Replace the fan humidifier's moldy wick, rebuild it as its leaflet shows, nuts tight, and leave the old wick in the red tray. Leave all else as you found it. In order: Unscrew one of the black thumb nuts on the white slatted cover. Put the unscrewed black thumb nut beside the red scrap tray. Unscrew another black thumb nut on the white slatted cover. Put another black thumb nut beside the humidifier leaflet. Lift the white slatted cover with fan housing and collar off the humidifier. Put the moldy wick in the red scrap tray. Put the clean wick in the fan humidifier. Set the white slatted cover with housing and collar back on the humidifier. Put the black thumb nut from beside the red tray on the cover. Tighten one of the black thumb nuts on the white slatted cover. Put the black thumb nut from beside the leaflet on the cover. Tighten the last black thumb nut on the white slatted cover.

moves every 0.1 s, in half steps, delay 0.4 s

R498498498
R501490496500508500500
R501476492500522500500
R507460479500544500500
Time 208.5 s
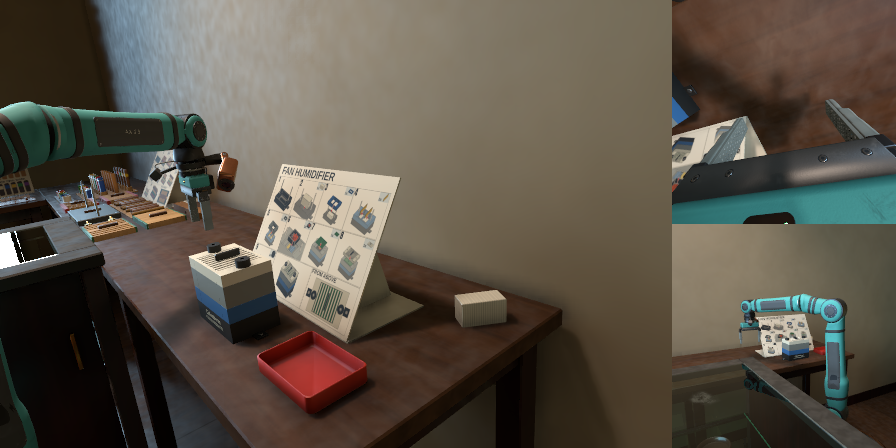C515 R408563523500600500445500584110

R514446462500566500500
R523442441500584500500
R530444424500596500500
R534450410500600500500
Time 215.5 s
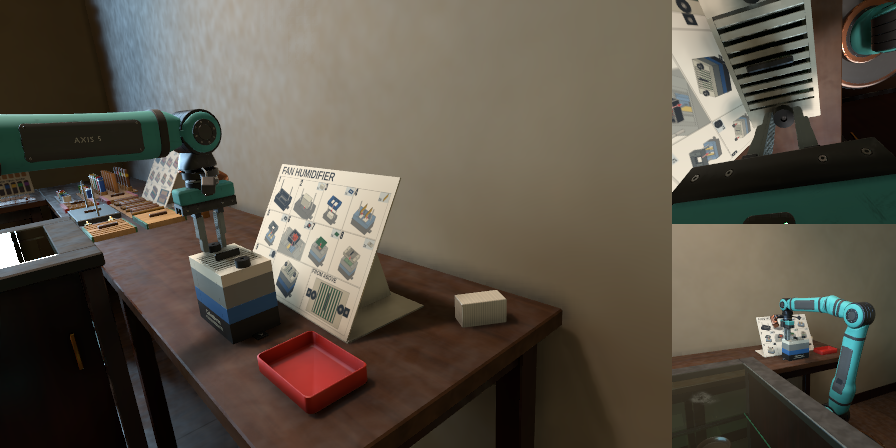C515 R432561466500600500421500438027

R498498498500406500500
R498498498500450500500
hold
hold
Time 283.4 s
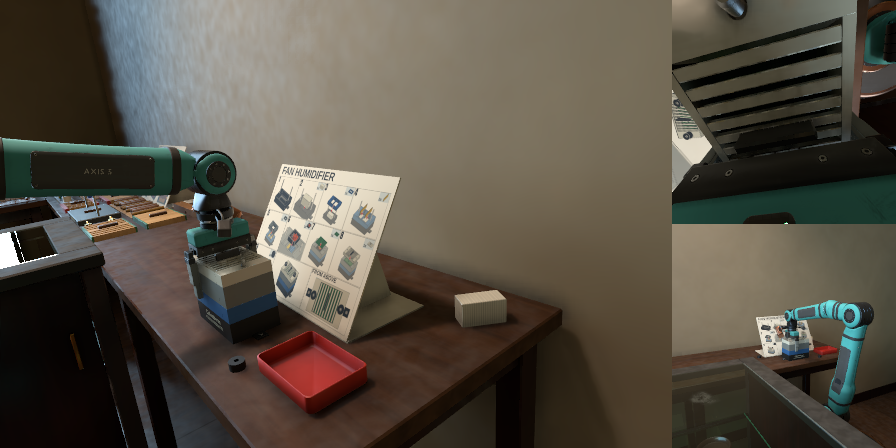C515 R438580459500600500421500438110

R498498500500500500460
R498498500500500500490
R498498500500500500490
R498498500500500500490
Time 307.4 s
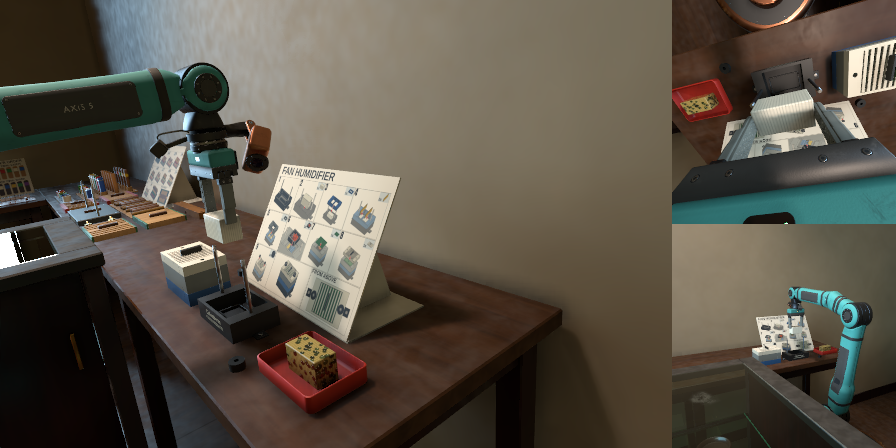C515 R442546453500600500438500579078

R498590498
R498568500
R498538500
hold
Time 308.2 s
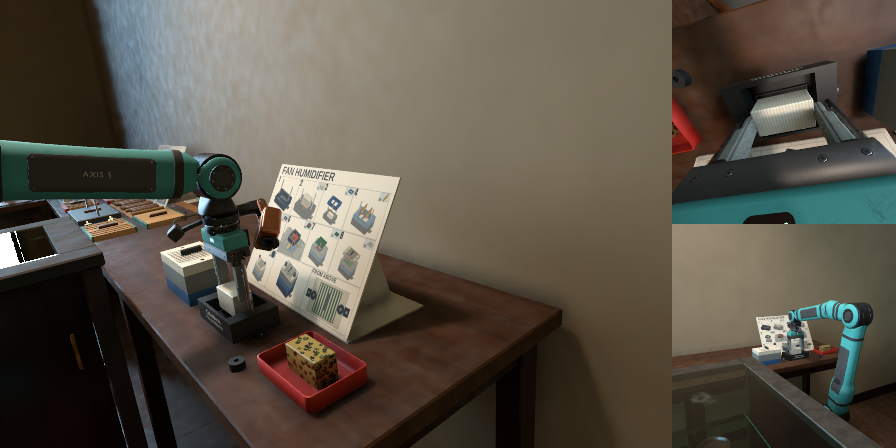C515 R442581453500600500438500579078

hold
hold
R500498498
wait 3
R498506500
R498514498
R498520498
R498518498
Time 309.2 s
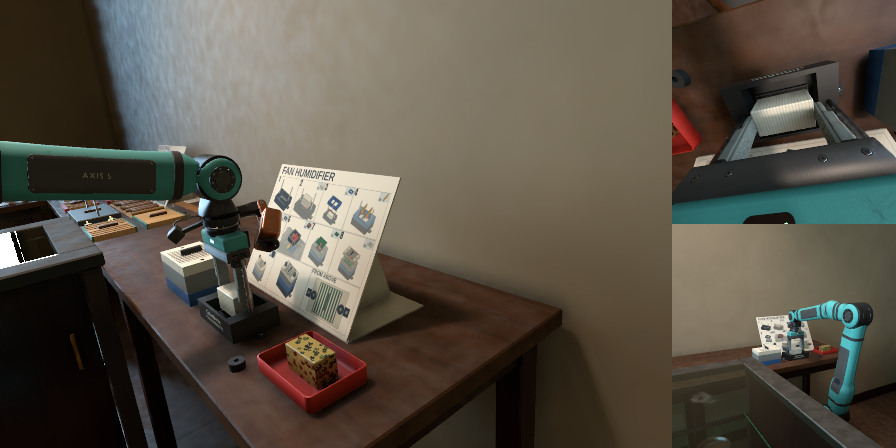C515 R442582453500600500438500579078

R498512500
hold
hold
hold
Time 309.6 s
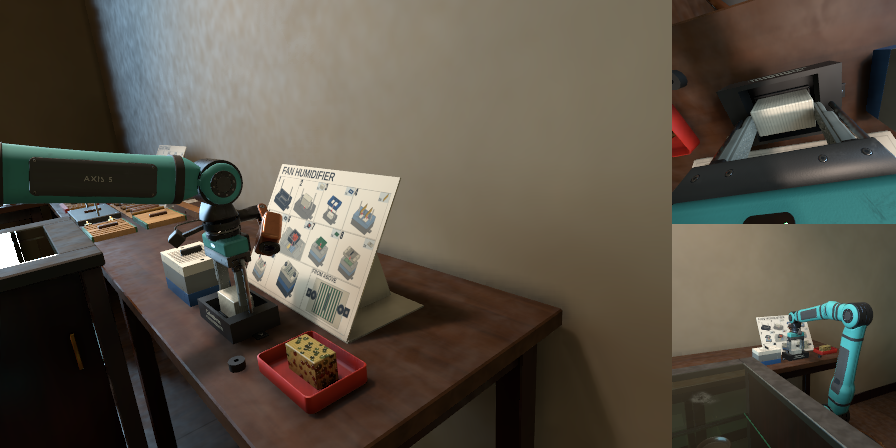C515 R442584453500600500438500579078

R500500498500500500509
hold
hold
R498498500
hold
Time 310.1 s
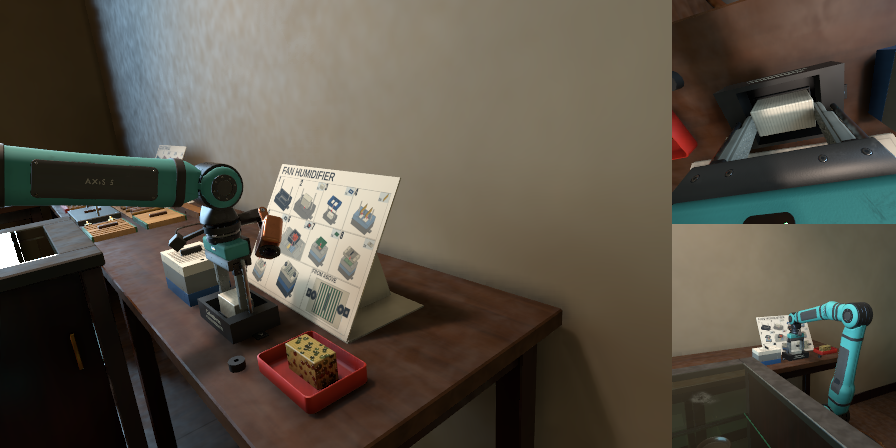C515 R442585453500600500438500579078

hold
R498476500
R498450498
R498410498
R498380498
R498356500
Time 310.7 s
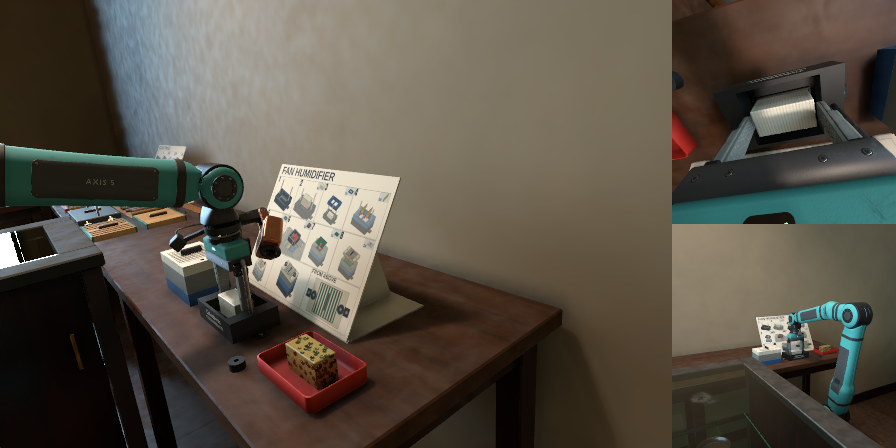C515 R442585453500600500438500579087

R496346501500498500500
R488352514500478500500
R475366531500454502500
R454398562498428502500
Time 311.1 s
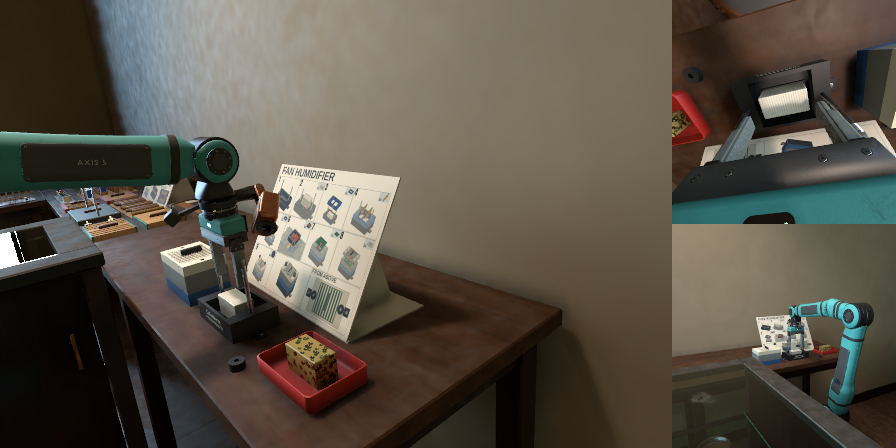C515 R442571453500600500438500579087

R436430589500410502523
R418468611500402500500
R410498622500400500500
R406524625500402500500
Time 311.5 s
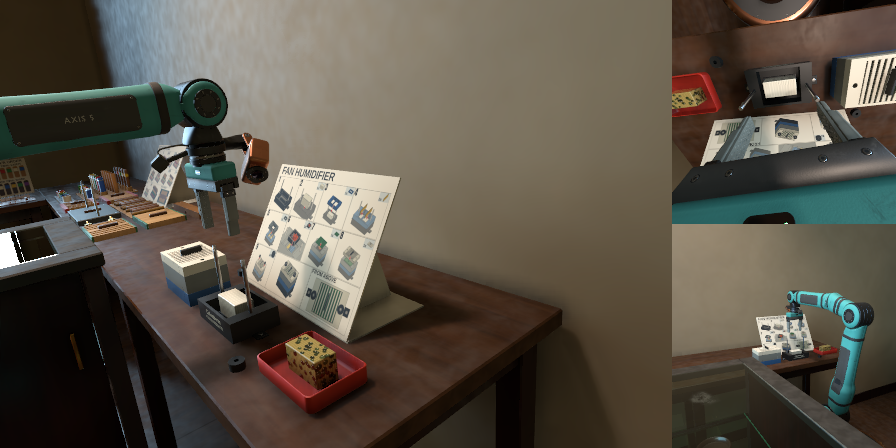C515 R439547456500600500427500568087

R406542625500404502500
R407558619502408502500
R408572611502410502500
R416586596502414502500
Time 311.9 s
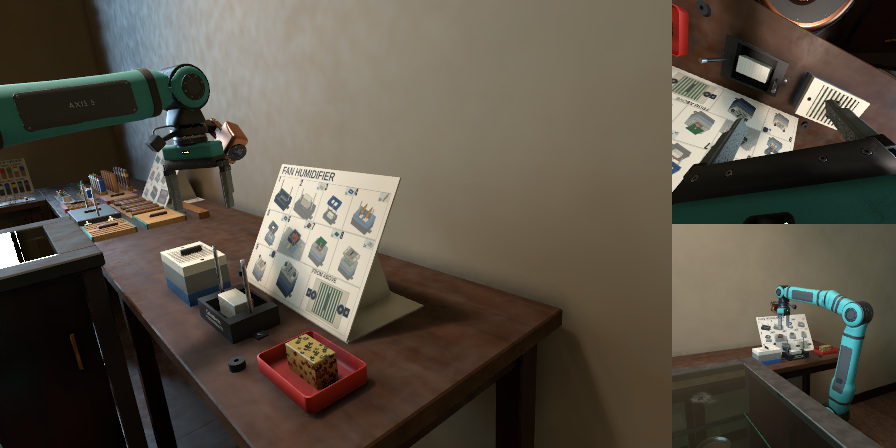C515 R428541471501600500404501527110

R427594580502420502500
R451586553502442502500
R471568528502466502500
R487542508
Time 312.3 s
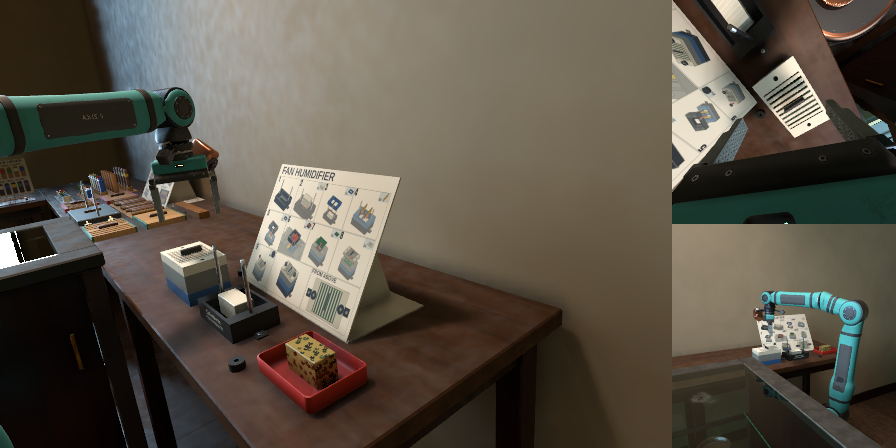C515 R411551493501600499406501467110

hold
hold
hold
hold
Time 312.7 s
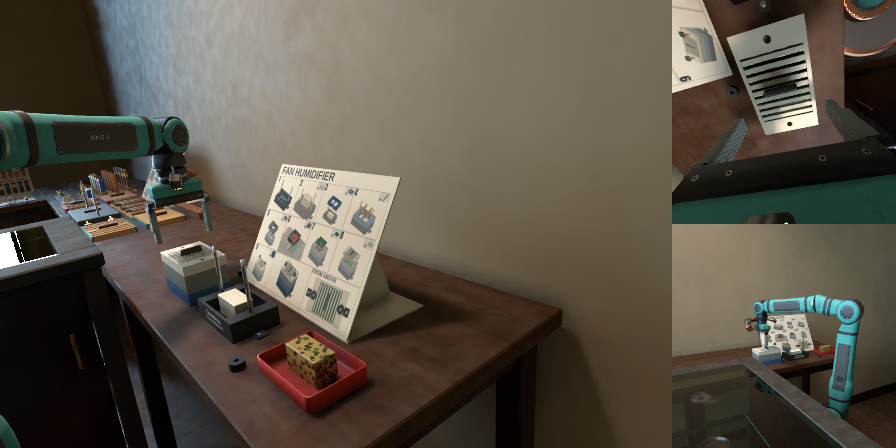C515 R404564502501600500421500439110

R498514498
R498534498
R498562498
R498580500
R498592498
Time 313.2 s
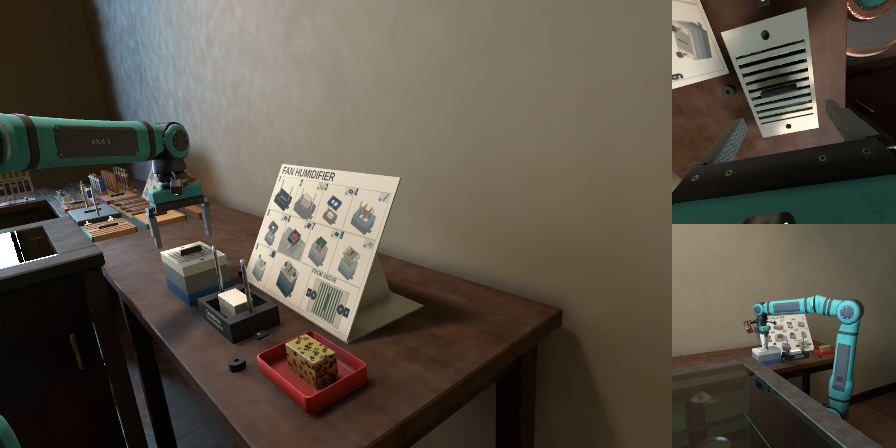C515 R403566502500600500421500438110

R498592498
R498576498
R498556498
R498530498
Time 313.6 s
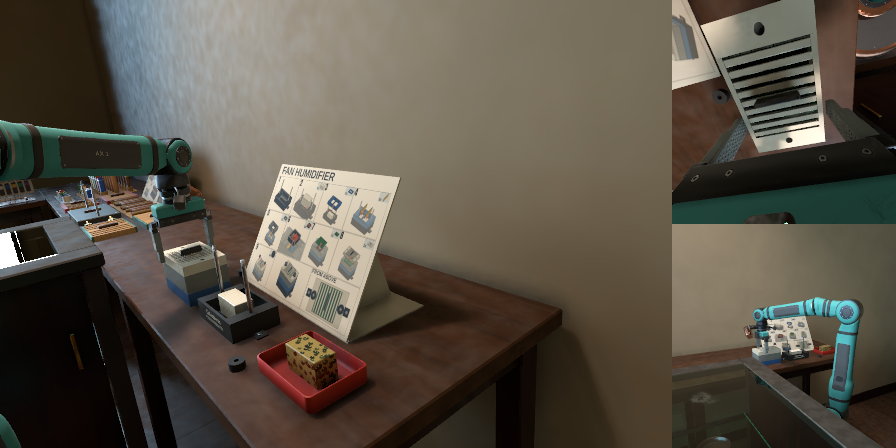C515 R403577502500600500421500438110

hold
hold
R500498498
R500498498500500500460
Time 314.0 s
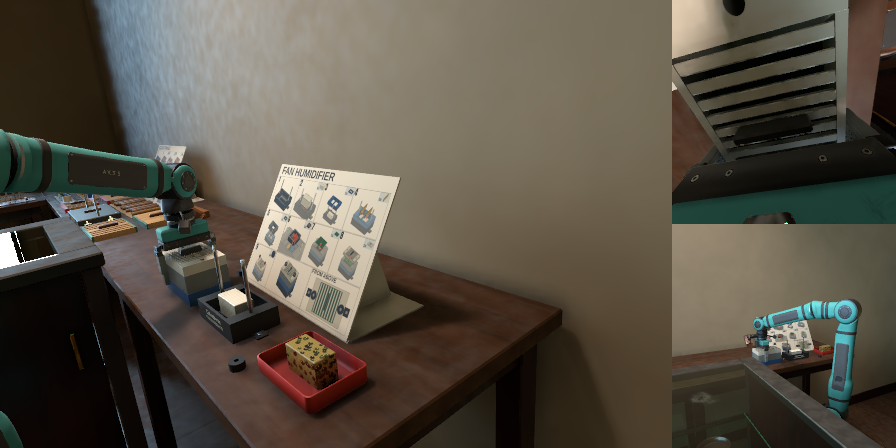C515 R403590502500600500421500438110

R500498498500500500460
R498498498500500500460
R498498498500500500490
R498498498500500500490
R498498498500500500490
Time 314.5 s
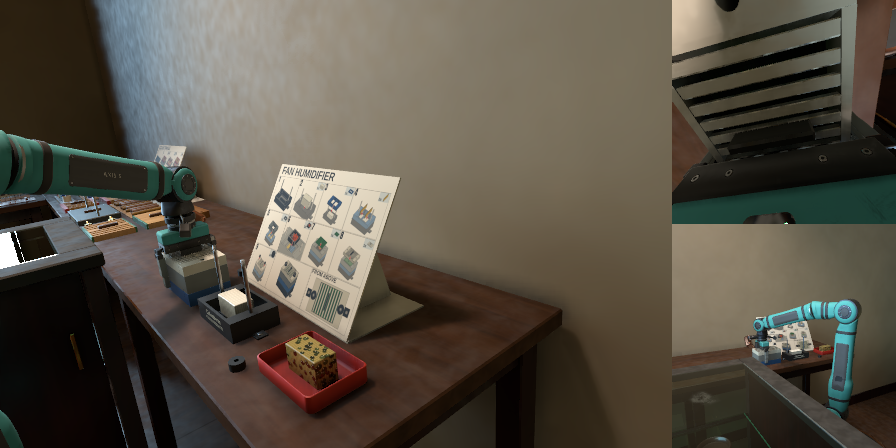C515 R403591502500600500421500438109

hold
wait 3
R500478498
R500454498
R503416494
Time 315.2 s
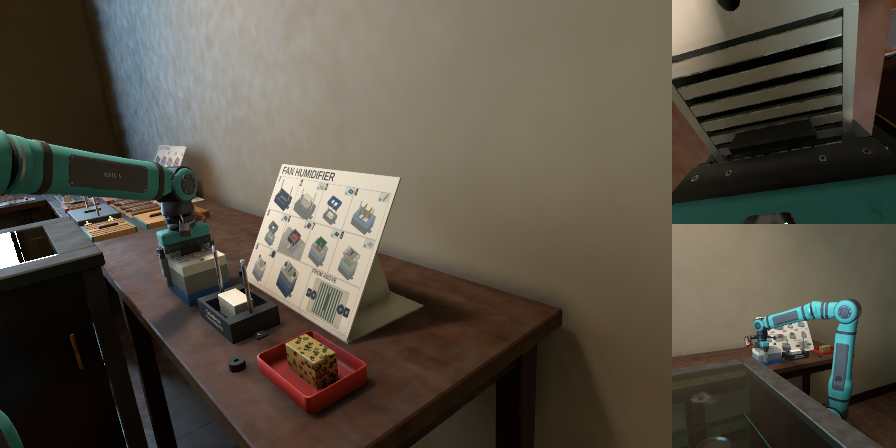C515 R403591502500600500421500438100

R507386491
R515368484
R520364477
R530370464
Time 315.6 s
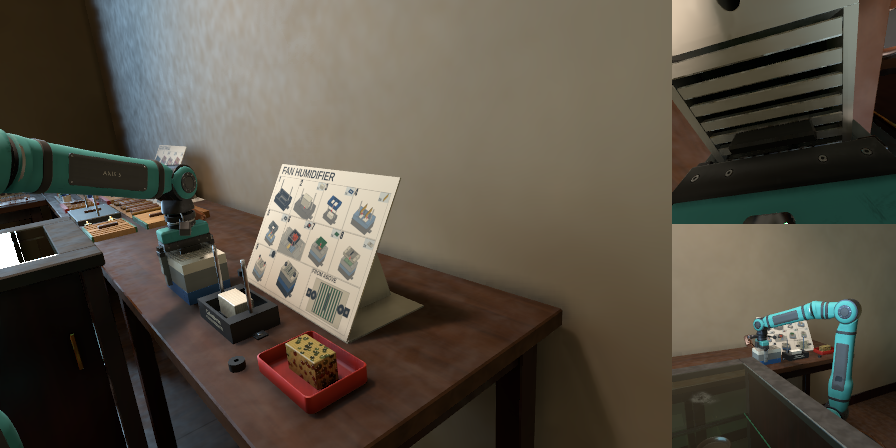C515 R403590502500600500421500438100

R538376453
R548386439
R556398426
R564416413
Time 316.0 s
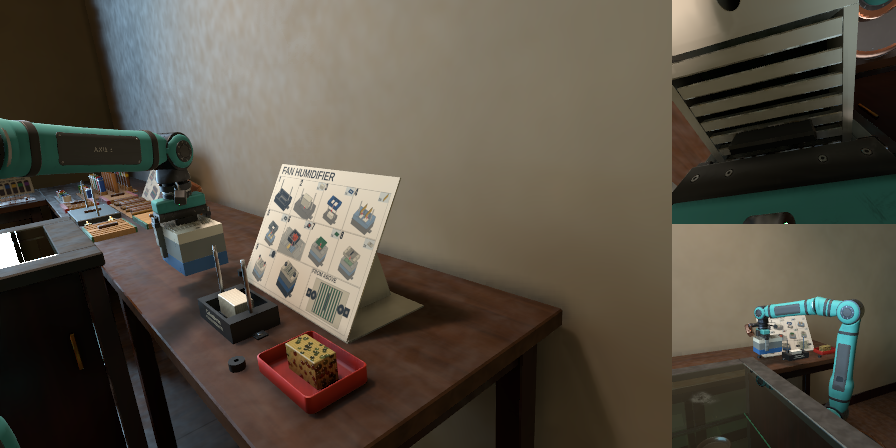C515 R404572501500600500421500438100

R569432403
R573452394
R576468388
R576492388
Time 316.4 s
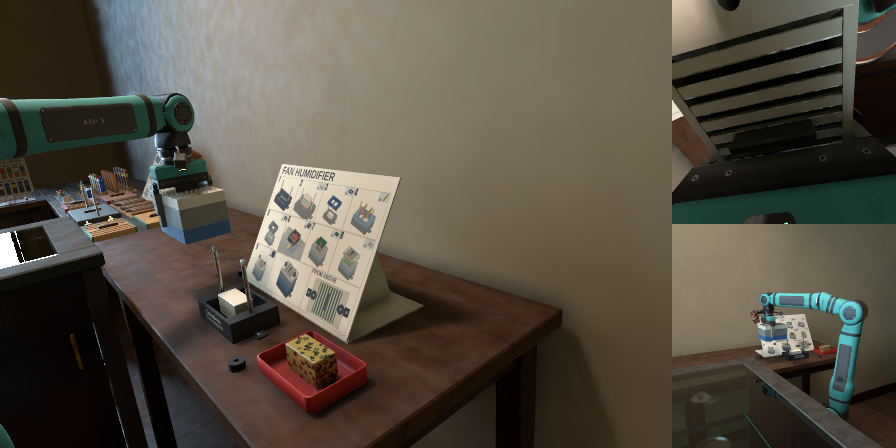C515 R411552493499600501421500438100

R573510394
R561534416
R545552442
R527560470
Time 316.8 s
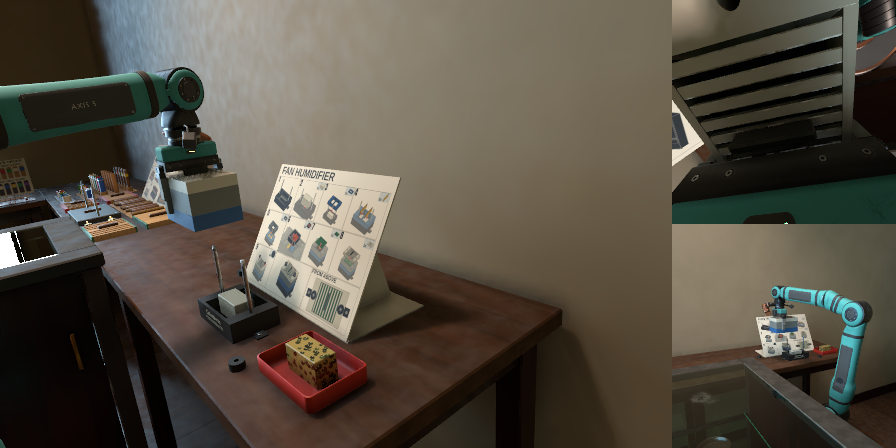C515 R423541478499600501422500438100

R512554486
R503534494
hold
hold
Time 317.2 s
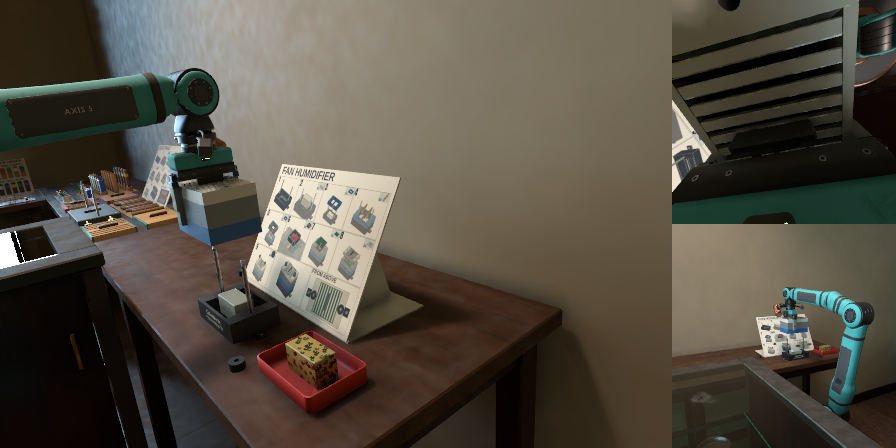C515 R434544462499600501421500438100

hold
R498504500
R498510500
R498514500
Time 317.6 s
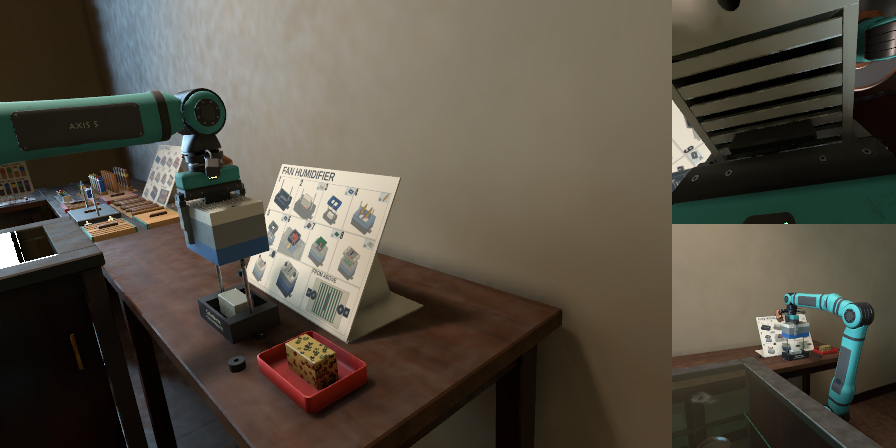C515 R437553459500600500421500438100

R498514498
R498508500
hold
hold
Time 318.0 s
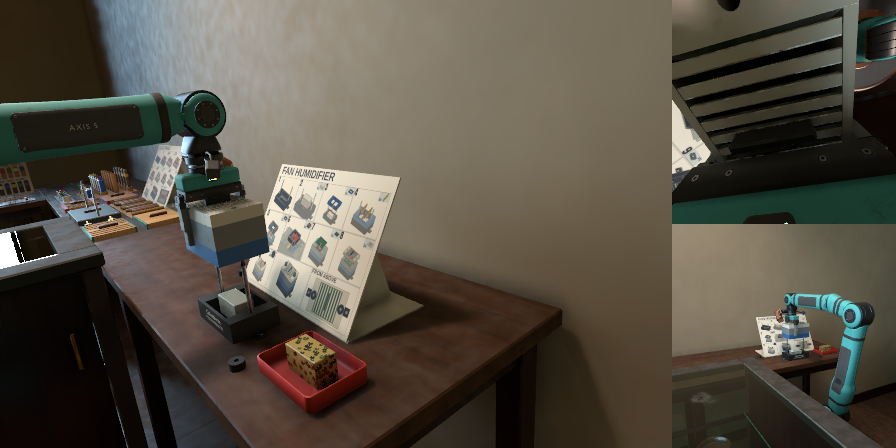C515 R437553459500600500421500438100

hold
R498512500
R498528500
R498550500
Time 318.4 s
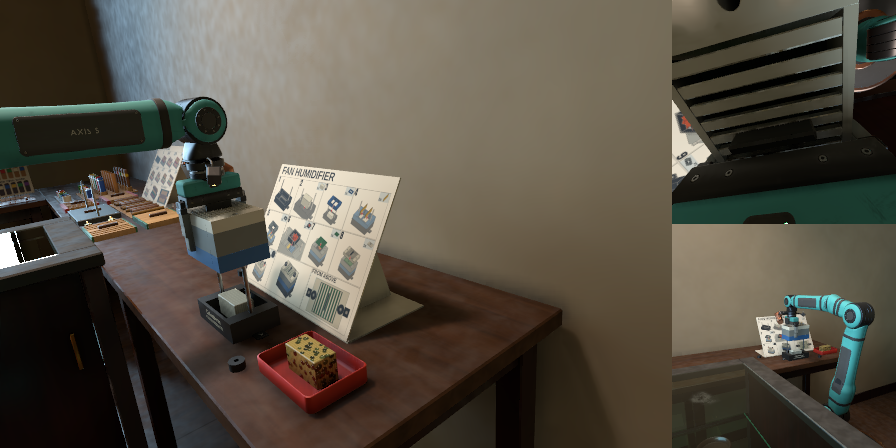C515 R437556459500600500421500438100

R498568500500502500500
R498594500
R498584500
R498568498
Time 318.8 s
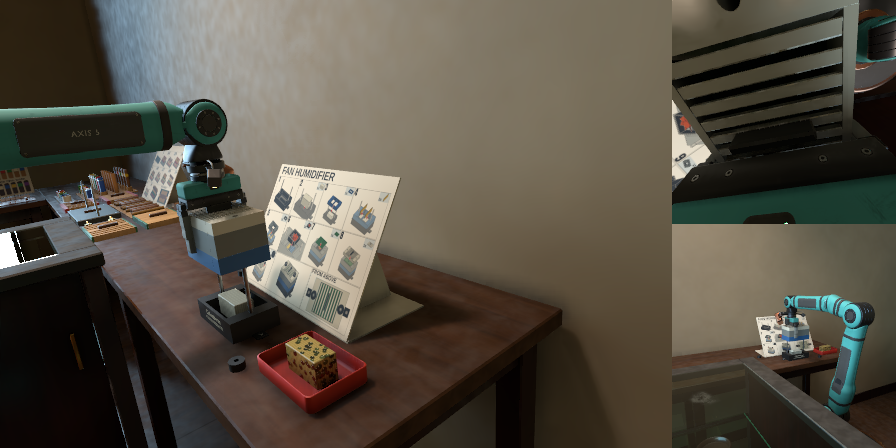C515 R437557459500600500421500438100

R498562500
R498550500
R498536500
R498518500
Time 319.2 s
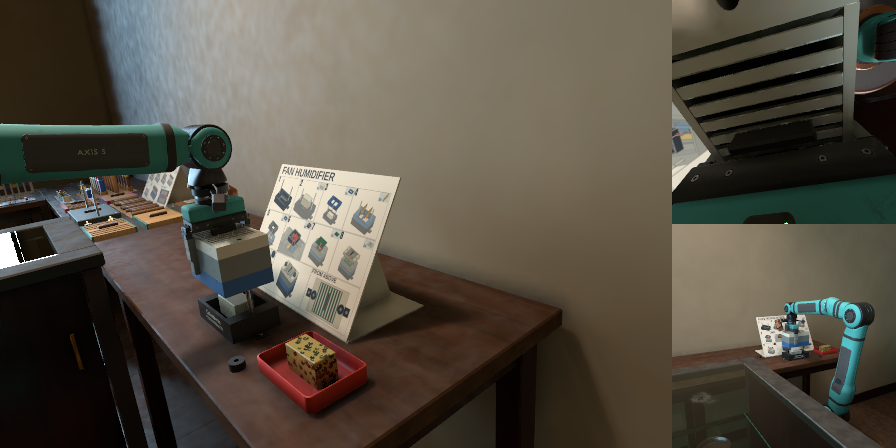C515 R437570459500600500421500439100

hold
hold
hold
hold
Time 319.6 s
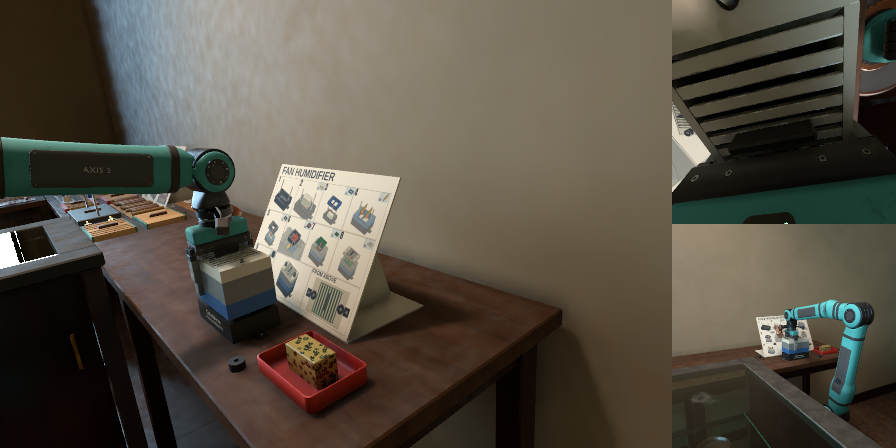C515 R437579459500600500421500439100

hold
R498500500500498500510
hold
hold
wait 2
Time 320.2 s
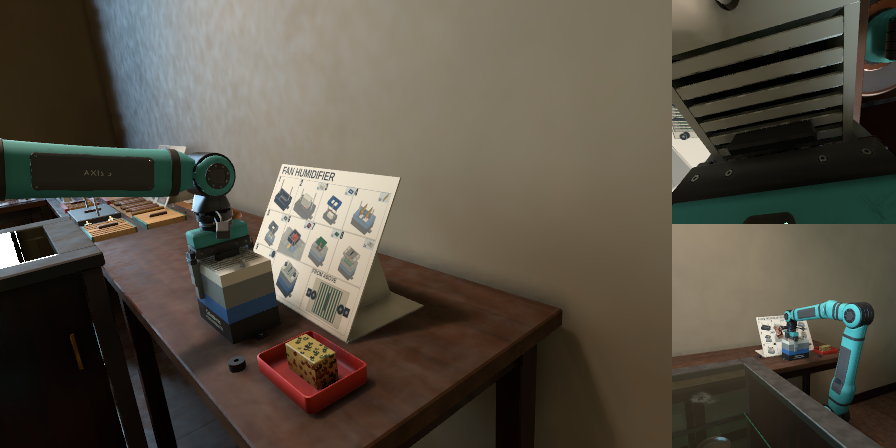C515 R437581459500600500421500439100

hold
R498476498
R498452498
R498414498
R498388498
R500376500500504500500
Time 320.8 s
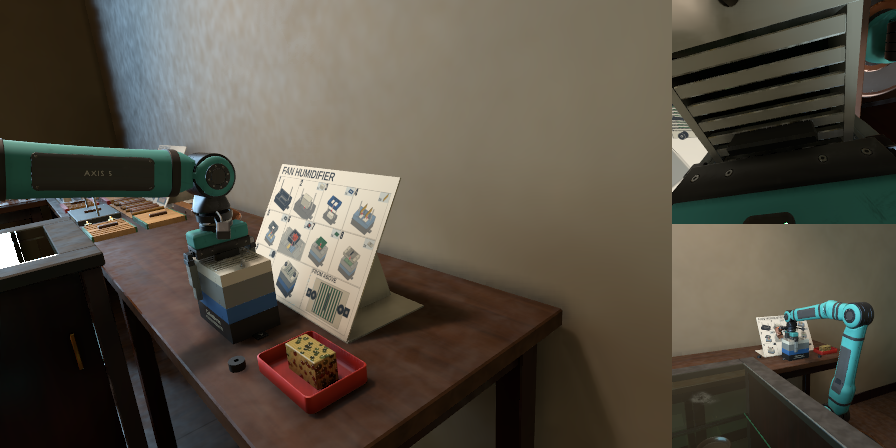C515 R437581459500600500421500438110

R499384496500510500500
R504412476500530500500
R510440451500554500500
R521466414500578500500
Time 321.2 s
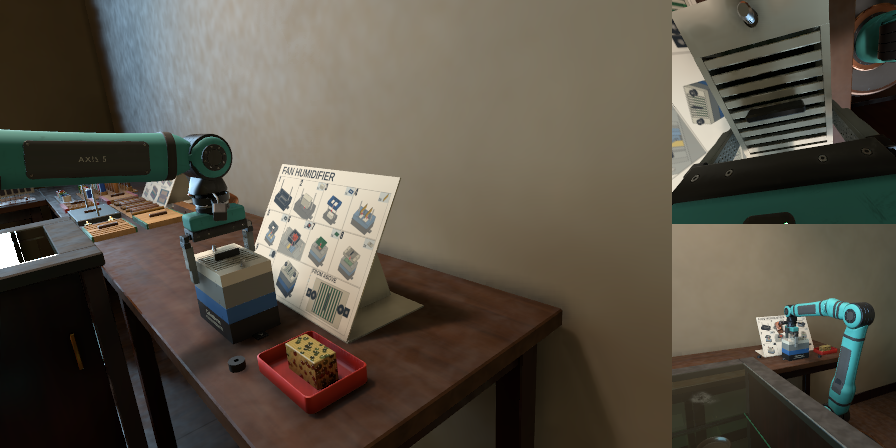C515 R437572459500600500421500438110

R534484386500592500500
R545498365498598500500
R550508356498600500460
R554520357498602500460
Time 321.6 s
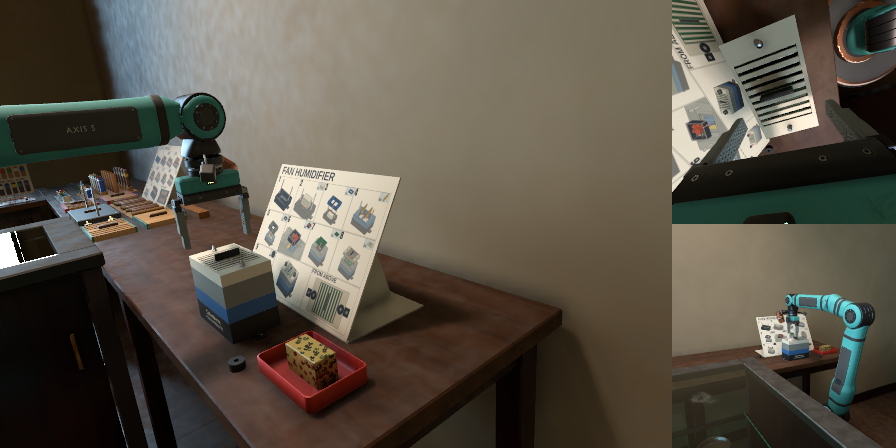C515 R438553456500600500413500450110

R552532362498602500460
R545544375498602500466
R535558392496602499500
R516576422496600499500
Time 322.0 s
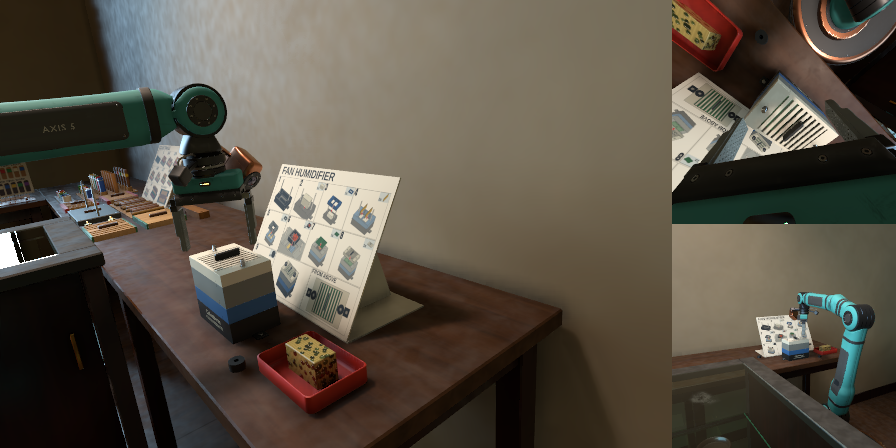C515 R444552436500600501400500503099

R501594452496592497500
R484610483498570498500
R475616504498546498500
R478600511498524500500
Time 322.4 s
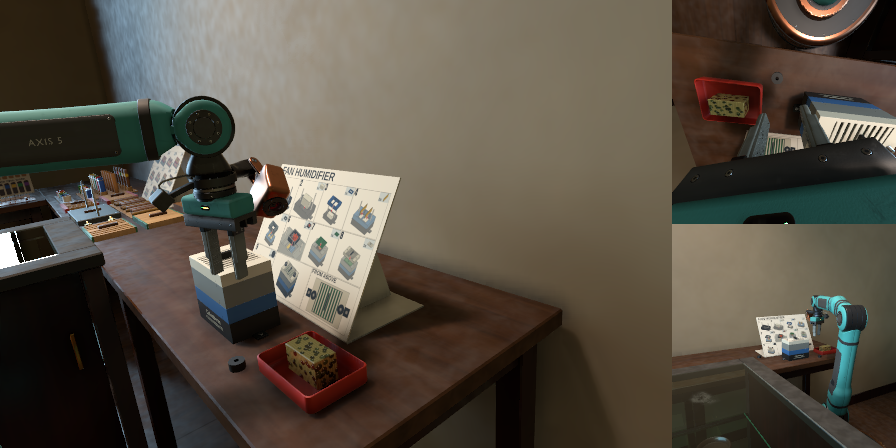C515 R453559415499600501419499559044

R487572506
R496540501
hold
hold
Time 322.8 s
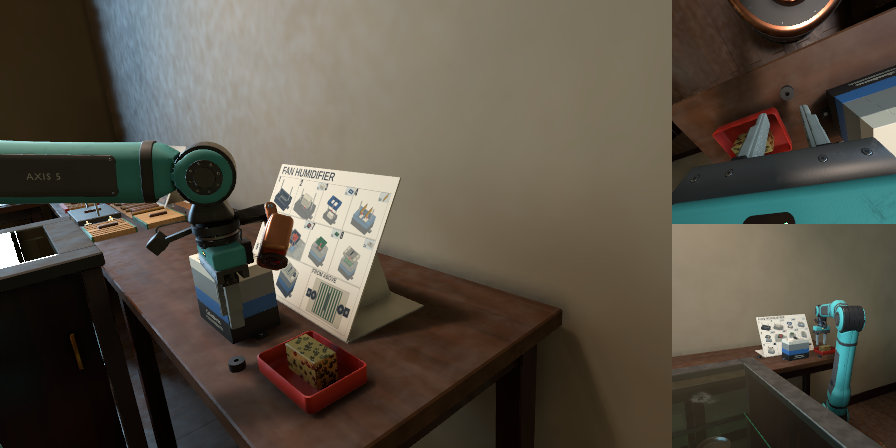C515 R452576410500600501453499588044

hold
hold
R498520500
R498538500
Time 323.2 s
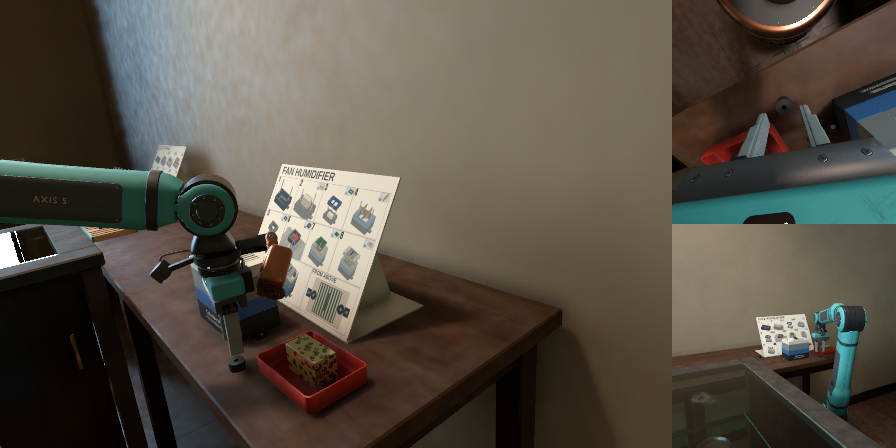C515 R451585411500600500457500590044

R498552500
R498548500
R498534498
hold
hold
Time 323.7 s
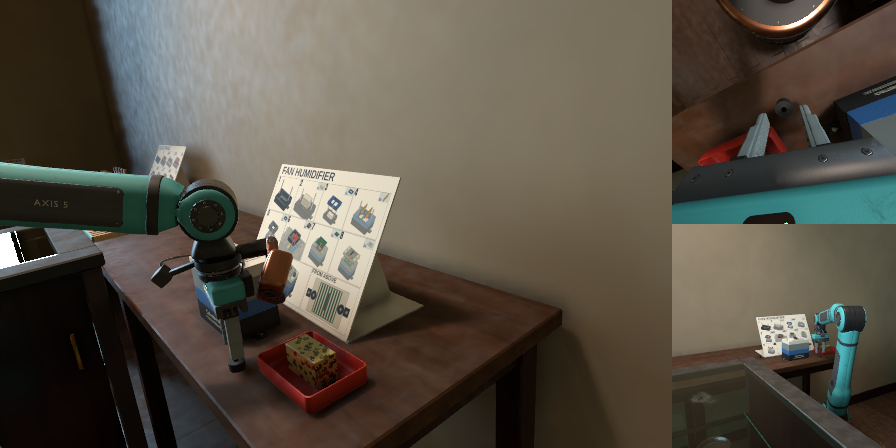C515 R450588411500600500457500590044

hold
R498498500500500498460
R498498500500500500460
R498498500500500500469
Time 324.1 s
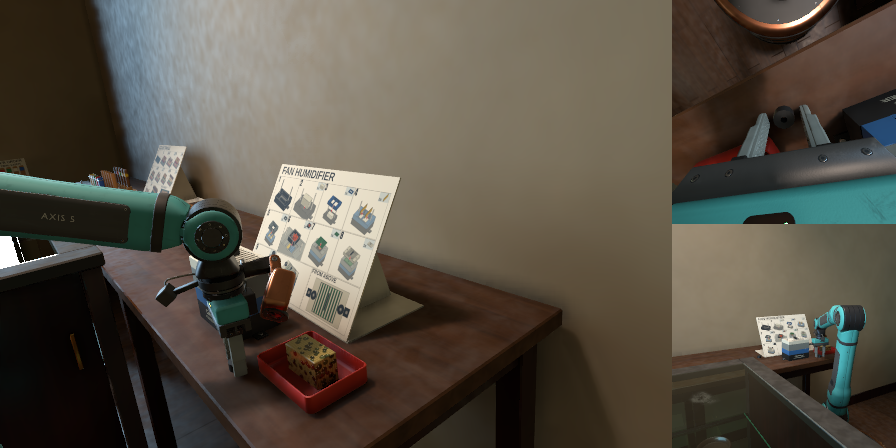C515 R451595411500600500457500590044

R498498500
hold
hold
R498478498500494500500
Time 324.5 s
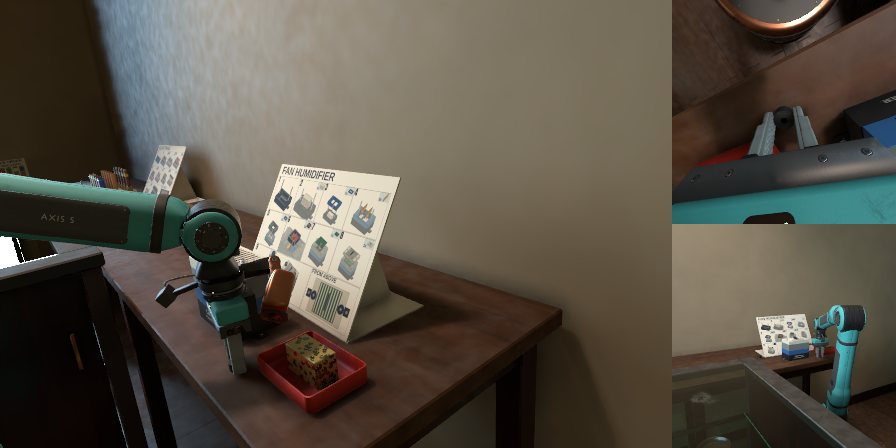C515 R451595411500600500457500590026

R503454496500488500500
R509418491500470500500
R519392485500454500500
R530372478500434500500
R536364475500420500500
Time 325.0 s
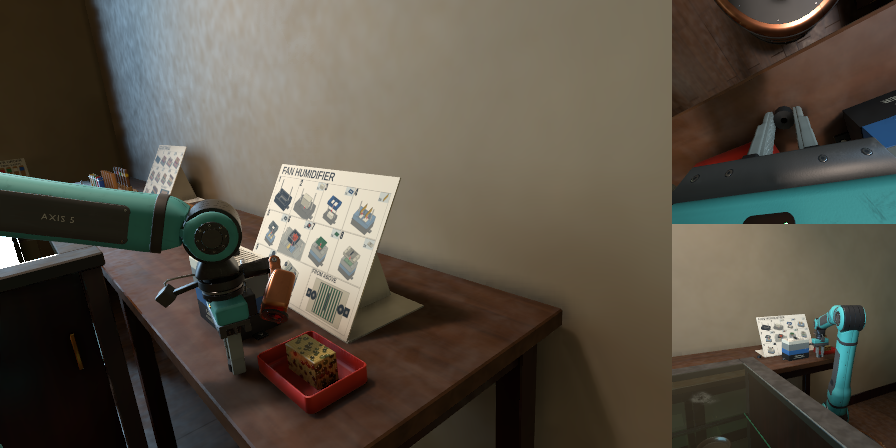C515 R450595411500600500456500590026

R537370481500408500500
R532380491500402500500
R521396505500400500500
R513408520500398500500
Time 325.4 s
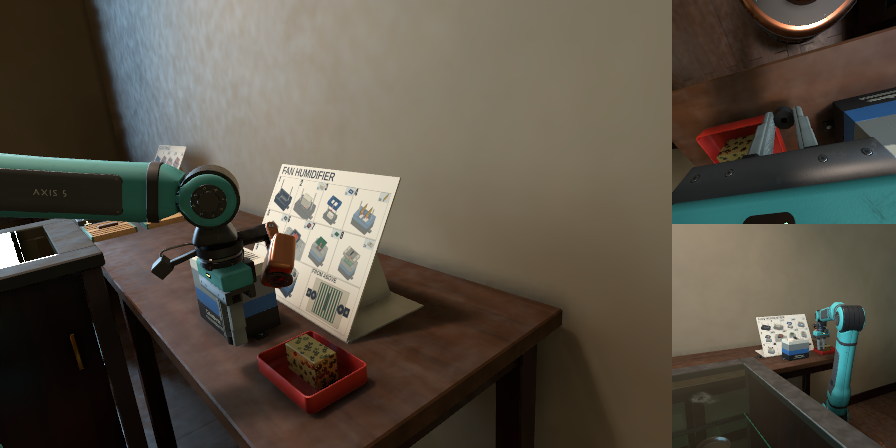C515 R453582409500600500441500580026

R500422536500398500500
R490432553500398502500
R478444567500400502500
R470454578500400502500
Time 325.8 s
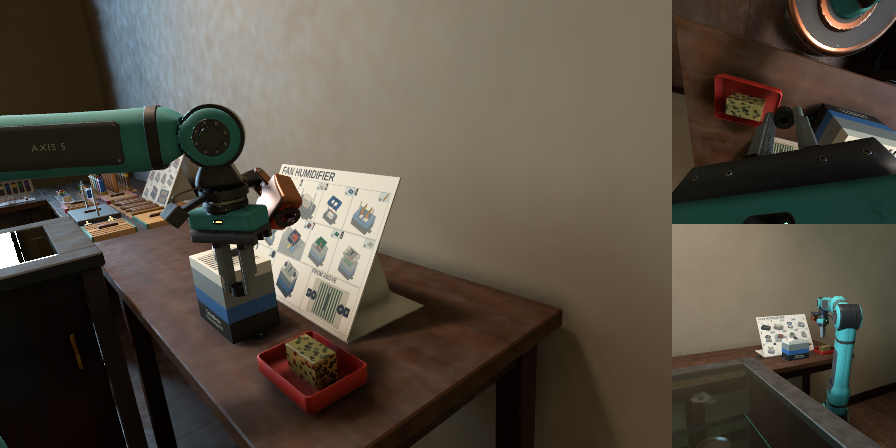C515 R459558407500600500405501533026

R460466591502400500500
R452474602502400500500
R442482613502400502500
R437492622502400502500
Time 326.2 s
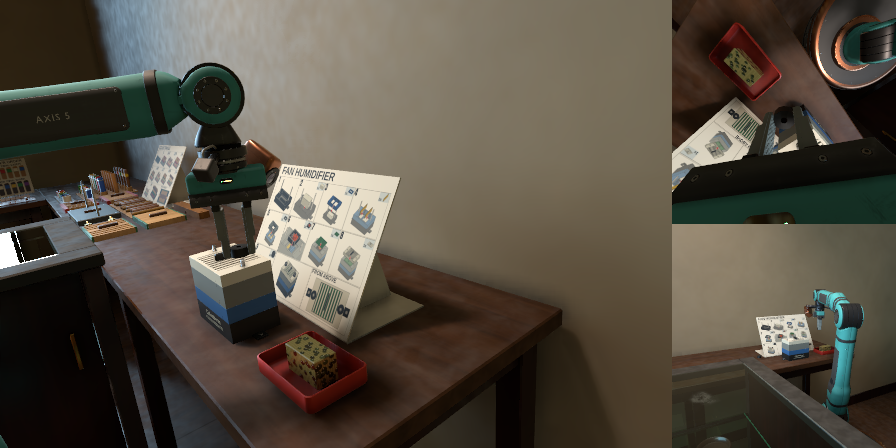C515 R458546414500600499403500474026

R430502627502400502500
R427512630502400502500
R425526630502400500500
R431540623502402502500
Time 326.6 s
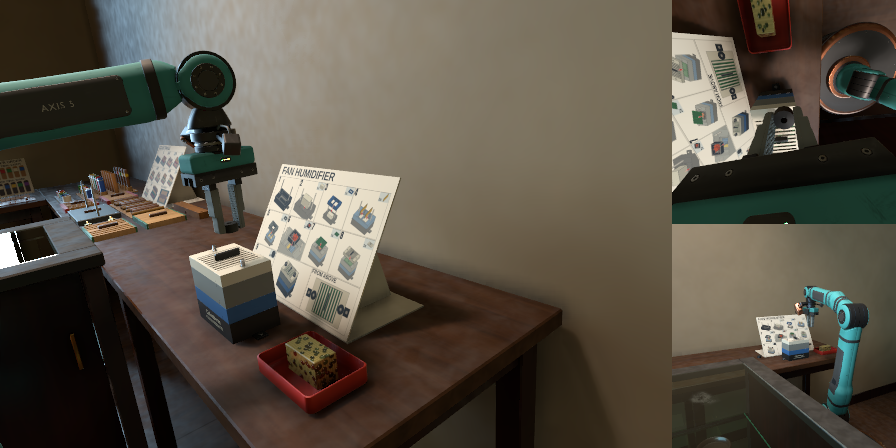C515 R451541431501600499434500425026

R445556597502414502500
R462566565502430502500
R479564533502456500500
R488556512
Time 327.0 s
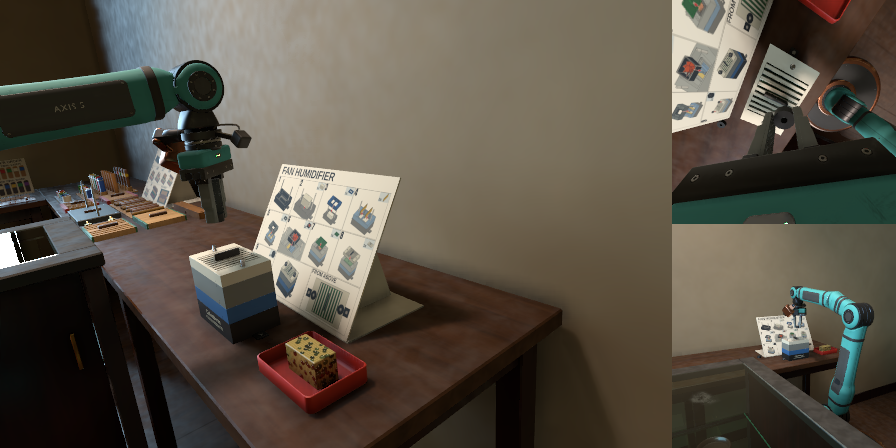C515 R439543452501600499487499401026

R495534503
R498518500
hold
R498500498
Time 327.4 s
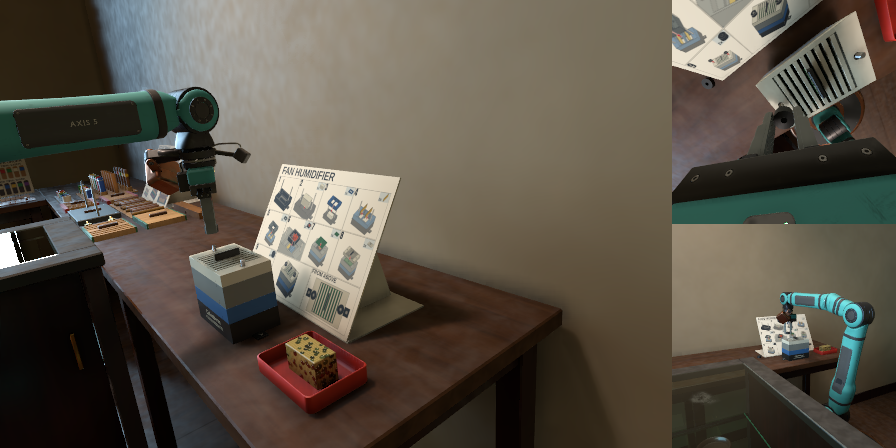C515 R432553465500600500530500405026

hold
hold
R498504498
R498512498
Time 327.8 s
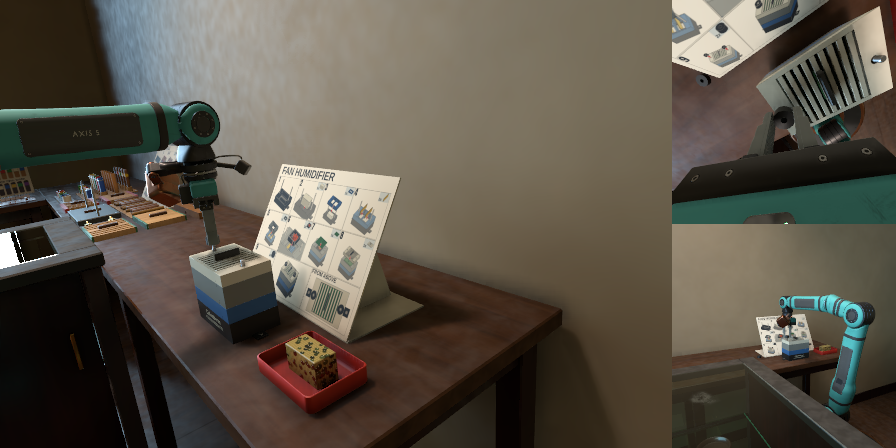C515 R432558466500600500533500406026

R498516498
R498516500
R498510500
hold
hold
